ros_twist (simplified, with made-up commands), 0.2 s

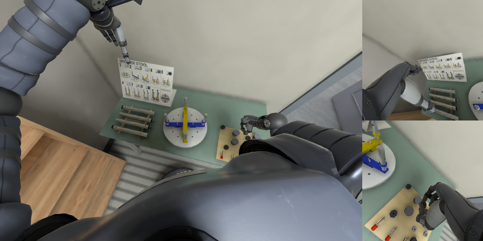R 251 -445 187, -19 14 -97, 88 -41 -23, 8, tips 18 31 106, 18 62 108, 6 45 63, -10 43 56, -22 41 51. L 603 24 540, 0 0 -100, -100 0 0, 96, tips 15 12 123, 21 -106 124, 4 -106 125, -13 -107 122, -28 -104 102. Base. Head -20 62. Camera 110 -22 819, 44 -16 -88, -34 -94 0

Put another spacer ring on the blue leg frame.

right_twist: {linear: {x: 0.171, y: 0.048, z: 0.150}, angular: {x: 0.19, y: 0.24, z: 0.33}}
right_gripper: {position: 0.000}
right_thumb: {thumb_x: 0.000, thumb_y: 0.000, thumb_z: 0.000}
right_index: {index_x: 0.000, index_y: 0.000, index_z: 0.000}
right_middle: {middle_x: 0.000, middle_y: 0.000, middle_z: 0.000}
right_ring: {ring_x: 0.000, ring_y: 0.000, ring_z: 0.000}
right_little: {little_x: 0.000, little_y: 0.000, little_z: 0.000}
left_twist: {linear: {x: 0.000, y: 0.000, z: 0.000}, angular: {x: 0.00, y: 0.00, z: 0.00}}
left_gripper: {position: 0.096}
left_thumb: {thumb_x: 0.000, thumb_y: 0.000, thumb_z: 0.000}
left_index: {index_x: 0.000, index_y: 0.000, index_z: 0.000}
left_middle: {middle_x: 0.000, middle_y: 0.000, middle_z: 0.000}
left_ring: {ring_x: 0.000, ring_y: 0.000, ring_z: 0.000}
left_little: {little_x: 0.000, little_y: 0.000, little_z: 0.000}
cmd_vel: {linear: {x: 0.000, y: 0.000}, angular: {z: 0.00}}
head: {pan: 0.00, tilt: 0.00}
